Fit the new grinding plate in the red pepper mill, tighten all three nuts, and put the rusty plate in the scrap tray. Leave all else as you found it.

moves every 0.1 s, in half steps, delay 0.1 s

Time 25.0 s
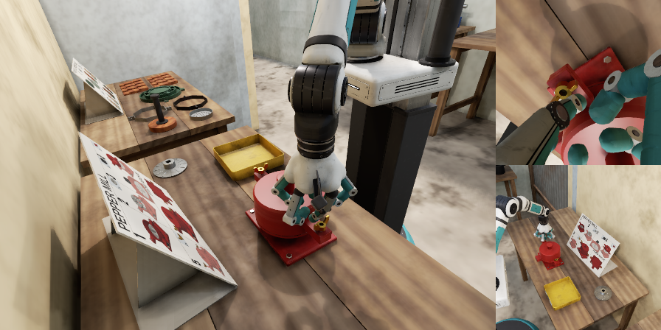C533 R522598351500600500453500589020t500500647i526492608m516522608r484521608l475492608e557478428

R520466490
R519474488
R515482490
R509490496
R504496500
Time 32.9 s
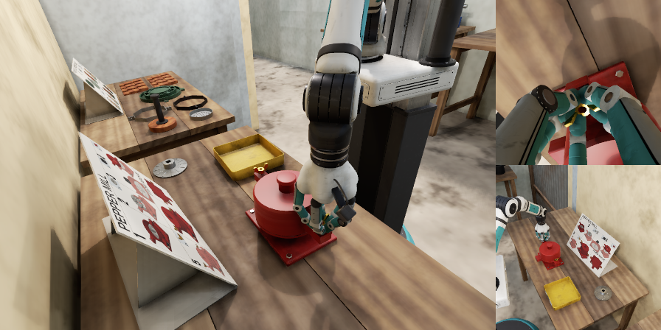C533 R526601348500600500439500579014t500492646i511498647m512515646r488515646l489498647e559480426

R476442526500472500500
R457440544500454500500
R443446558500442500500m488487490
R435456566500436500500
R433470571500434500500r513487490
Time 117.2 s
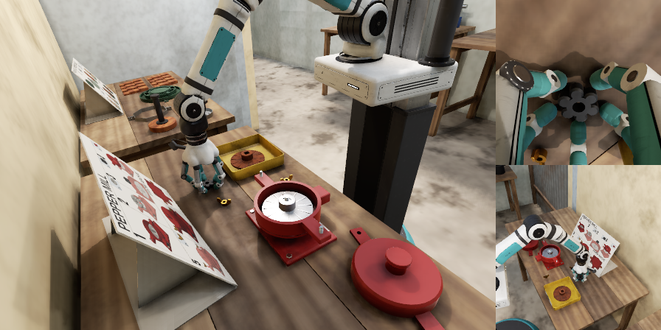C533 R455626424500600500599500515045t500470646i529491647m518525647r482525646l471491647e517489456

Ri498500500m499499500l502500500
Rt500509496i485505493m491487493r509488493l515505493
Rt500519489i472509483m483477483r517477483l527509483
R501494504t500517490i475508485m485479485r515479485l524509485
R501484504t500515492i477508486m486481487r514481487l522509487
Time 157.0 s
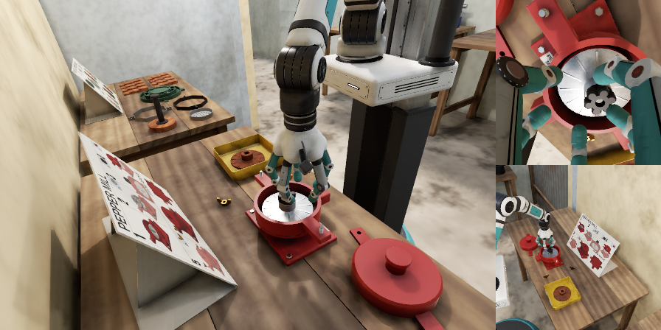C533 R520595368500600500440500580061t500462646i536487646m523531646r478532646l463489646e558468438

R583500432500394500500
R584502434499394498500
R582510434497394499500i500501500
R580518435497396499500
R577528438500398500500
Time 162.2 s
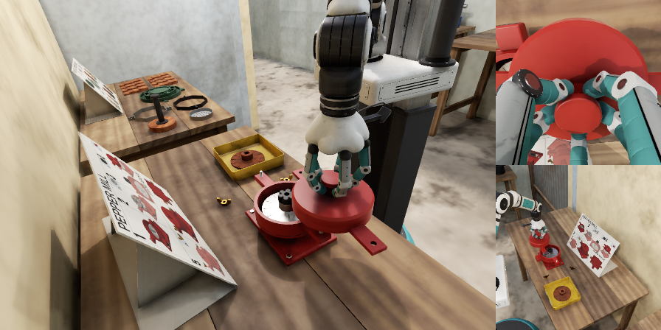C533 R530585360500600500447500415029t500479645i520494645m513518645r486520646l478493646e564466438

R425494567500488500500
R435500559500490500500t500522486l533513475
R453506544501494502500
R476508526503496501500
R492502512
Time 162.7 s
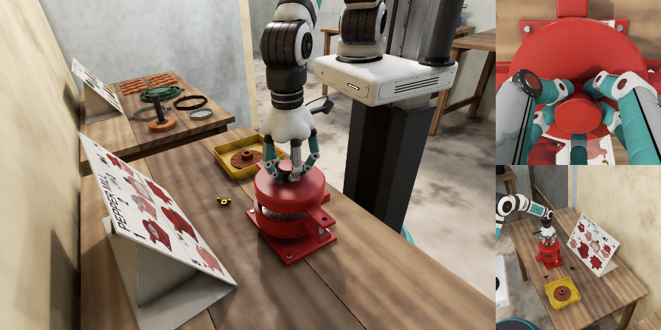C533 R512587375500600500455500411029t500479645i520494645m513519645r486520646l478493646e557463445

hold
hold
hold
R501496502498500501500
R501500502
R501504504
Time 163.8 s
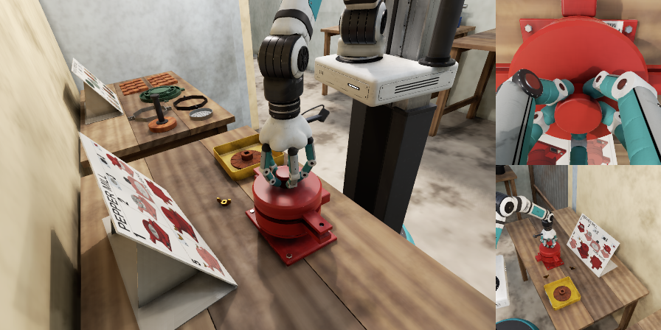C533 R512592376500600500456500410029t500479645i520494645m513519645r486520646l478493646e555465443

hold
hold
hold
R501498502t500522486i471513478m478474477r520469475l534514474
R501504502
R503506501
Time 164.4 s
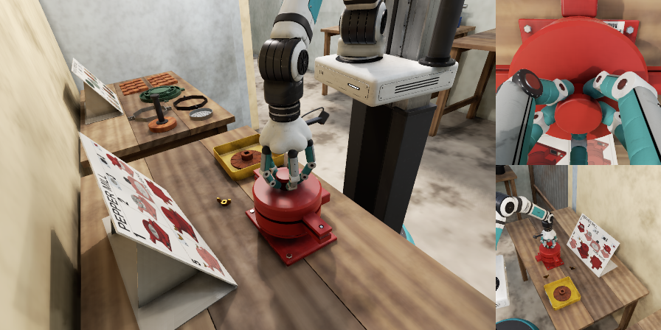C533 R512593376500600500456500410029t500479645i520494645m513519645r486520646l478493646e555466443

R503504501
hold
R501496504
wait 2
R501500504t500512494i484507491m488485490r511483490l519508489
R501500504500502500500t500499500i499500500m500499500r500499500l501500500
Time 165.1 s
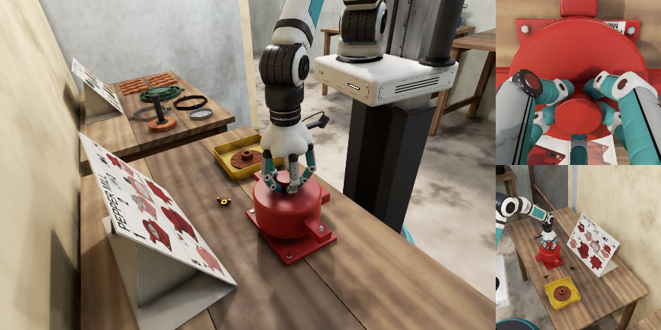C533 R512595376500600500456500410029t500479645i520494645m513519645r486520646l478493646e554467442

Ri501500500m500501500r500501500l499500500
hold
Rt500500499i500500499m500500499r500500499l500500499
Rt500499499i501500499m500500499l500500499
R501494504t500495500i505499500m502503500r497503500l496499500
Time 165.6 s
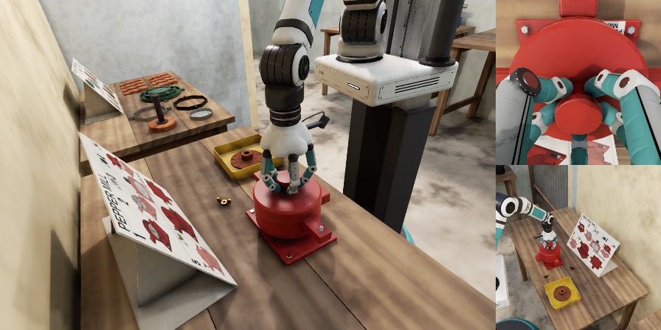C533 R512595376500600500456500410034t500477645i522493645m515521646r485523647l476492646e554467442

R501484504t500489501i511497500m505508500r494506500l490497500
R501470504t500489501i511496501m507510500r493508500l489497500
R501458502m505506501r496505500l493498500
R501454502t500497501m502502501r498502500
R501458502
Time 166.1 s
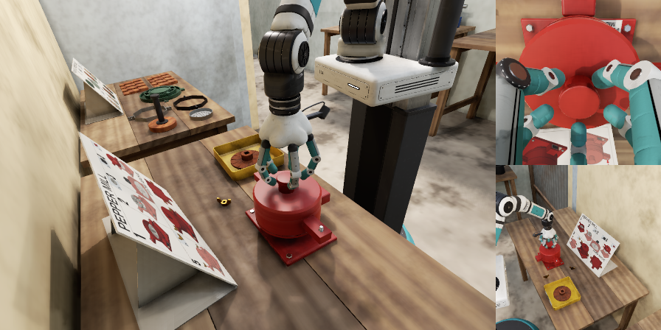C533 R512589376500600500456500410056t500465646i533490646m521530646r479530646l466489646e556464444

R501470502
R501480502500498500500
hold
hold
hold
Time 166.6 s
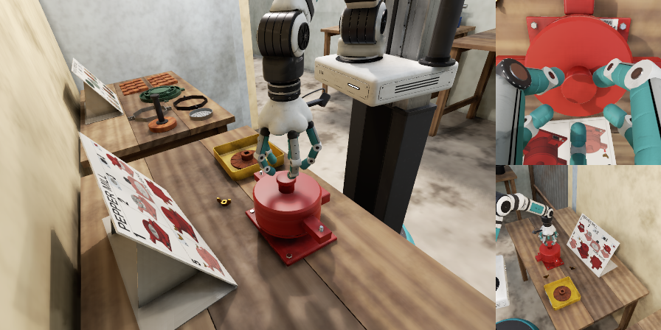C533 R512583376500600500456500410056t500464647i534489646m521529647r478530646l466489646e557462447

R504496516500494500500t500504500i498500500m498497500r502498500l503500500
R504496533500486500500t500505500i494501500m497496500r503496500l504501500
R504498556500476500500t500505500i496501500m497496500
R506500577500464500500t500505500i496501500m497496500r503496500l504501500
R508508589500456500500t500504500i496501500m497496500r503496500l504501500
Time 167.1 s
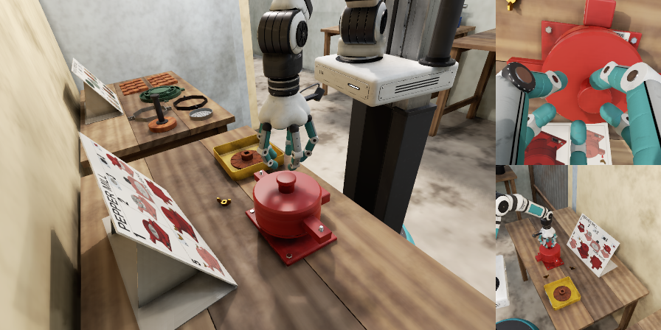C533 R512583385500600500470500405047t500470647i530490646m518525647r481526646l469490646e558459451

R510518593500454500500r503496500l504501500
R506532590500454500500t500502499i498501499m498497499r501498499l502501499
R507544585500452500500t500508497i492503497m494492496r506492496l509503497
R507556581502452499500t500500501i499501500m500499500r500499500l501501500
R507562574503452501500t500498501i500500501m501502501l500500501
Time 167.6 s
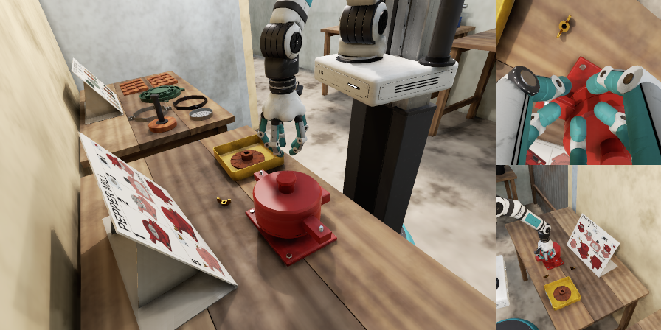C533 R514592409500600499514499401031t500477645i524492645m513519645r486520645l476492645e560454461

R505566564501458502500r498503502
R506566554500464500500
R504562537500476500500
R502554521501488502500
R502540510501494502500
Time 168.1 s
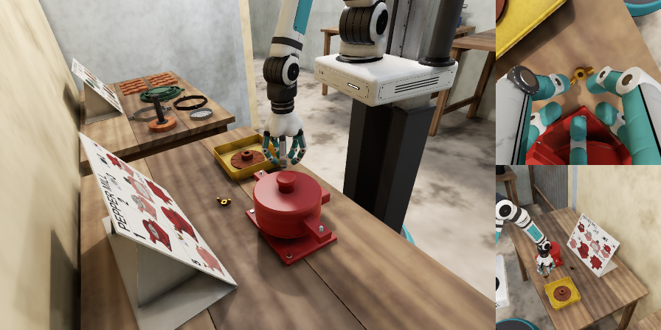C533 R516610422500600500545500411037t500473647i525492646m516522646r484522646l475492646e552458458

R501524504
hold
R503500501
hold
hold
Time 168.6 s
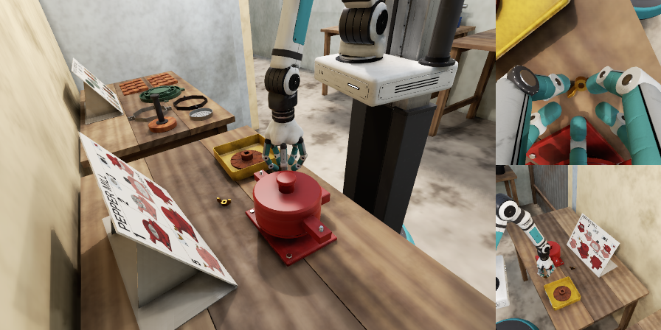C533 R516615423500600500547500411038t500473647i525492646m516522646r484522646l475492646e549461455

R501504502500504500500
R501512504500508500500
R503522503500508500500
R503532501500506500500
R503536501
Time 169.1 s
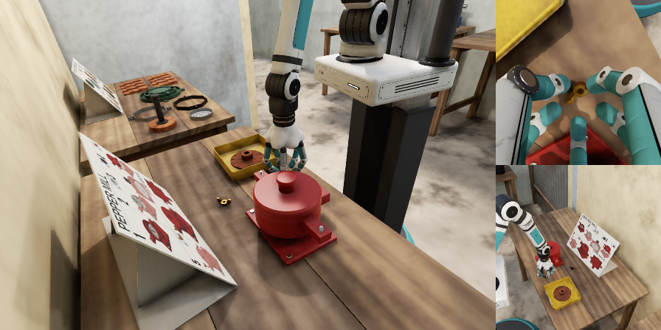C533 R516619423500600501542501409038t500473647i525492646m516522646r484522646l475492646e547463453

R501536502
R501526502498500501500
R501516504
R501506504
hold
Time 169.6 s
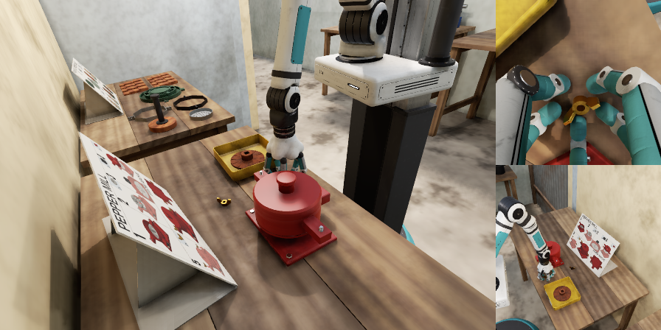C533 R516626423500600500541500409037t500473647i525492646m515522646r484522646l475492646e542469449

hold
Rt500503500i498501500m499497500r502498500l502501500
Rt500505500i497501500m498496500r503496500l504501500
Ri496501500
Rt500505500i496501500m497496500r503496500l504501500
Rt500505500i496501500m497496500r503496500l504501500
Rt500505500i496501500r503496500l504501500
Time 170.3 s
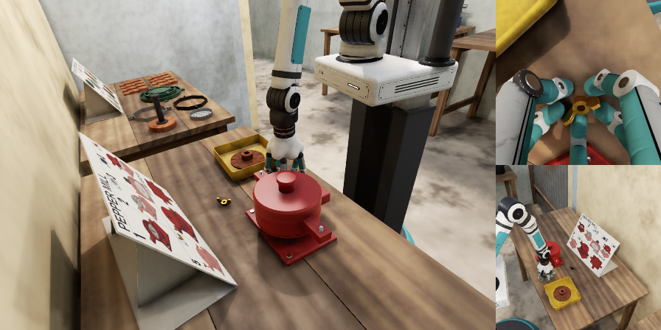C533 R516626423500600500541500409028t500478647i522493646m513518646r487518646l478493646e542469449

Rt500505500i496501500m497496500r503496500l504501500
Rt500505500i496502500m497496500r503496500l504502500
Rt500505500i496502500m498498500r500499500l504502500
Rt500505500i496502500m500501500l505502500
Rt500505500i495502500l506502500
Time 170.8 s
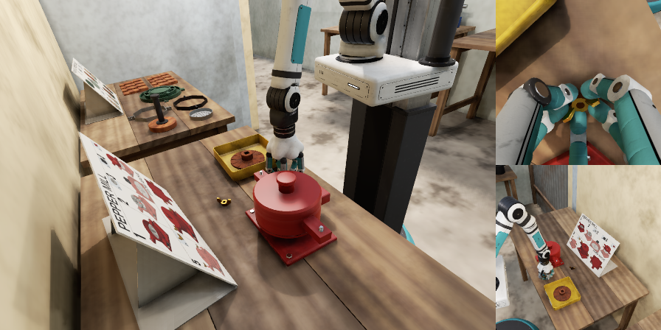C533 R516626423500600500542500409017t500486647i517494647m511515647r490514647l483494647e543469449

Rt500500499i495502500l506502500
Rt500499499i494502499l506502499
Ri494503499l506503499
Ri497501499m499498499r501498499l503501499
Rt500505498i491503495m495492496r506492496l509503495
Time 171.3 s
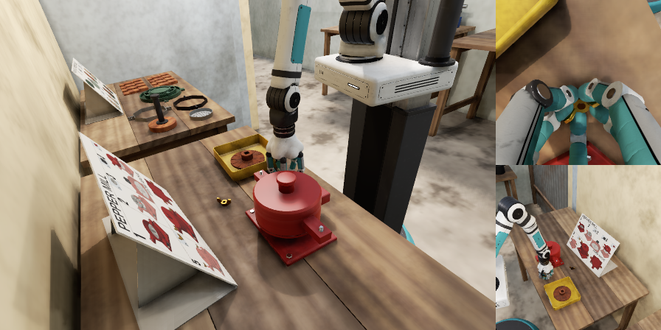C533 R516626423500600500541500409018t500487646i513495648m512516647r489515647l488496648e543468449

Rt500510495i485505490m491487492r510487492l516505490
Rt500513493i481507487m488484489r512484489l520507487
hold
Rt500510494l518506487
R503496503
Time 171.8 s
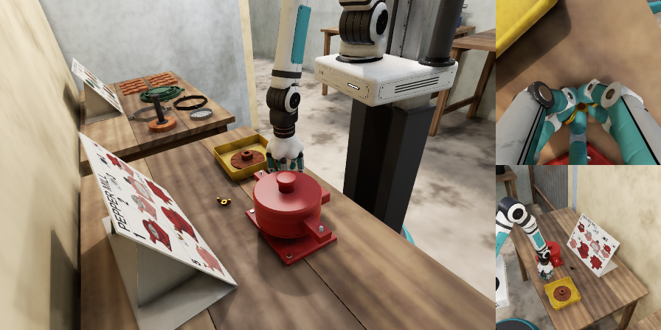C533 R516626423500600500541500409014t500490645i512495647m511515647r490513647l489496647e542469449

R503486503
R501468502
R501448502
R501436502
R500430500500502500500
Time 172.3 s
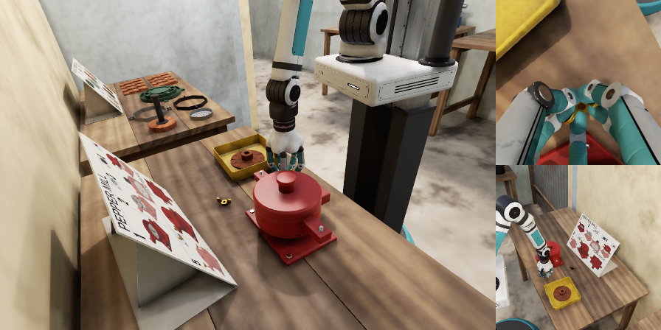C533 R516620423500600500541500409014t500490645i512496647m511515647r490513647l489497647e546464452

R493428492500514500500
R481428479500532500500m488485489r512486489l518504489
R464436462499552498500
R450444446499570498500
R445462440502576499500
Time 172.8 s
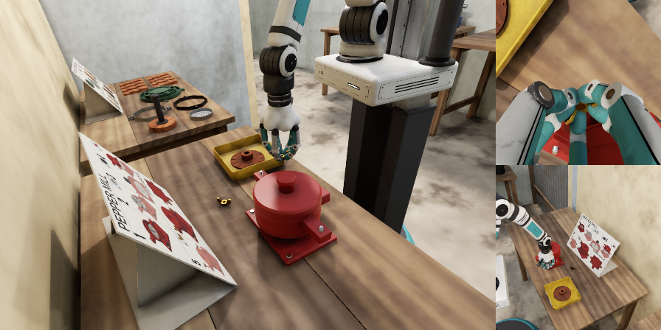C533 R512601418500600500519500402013t500490645i512496647m511515646r490513646l489496647e555456460

R447484441500572500500
R457502454500554500500
R473508474500532500500
R489506489498516501500
R499502498
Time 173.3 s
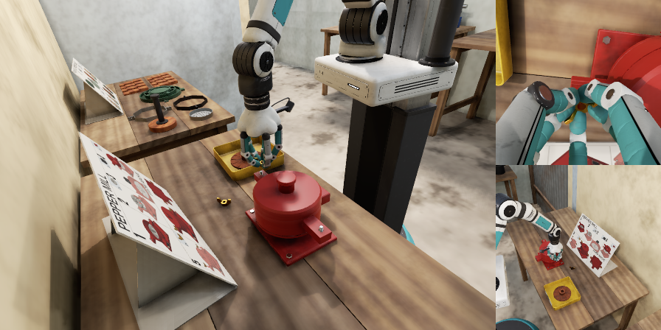C533 R499598404501600501464501407013t500490645i512496647m511514646r490513646l489496647e549462454

hold
hold
hold
R499500503
R499502503
R499506503
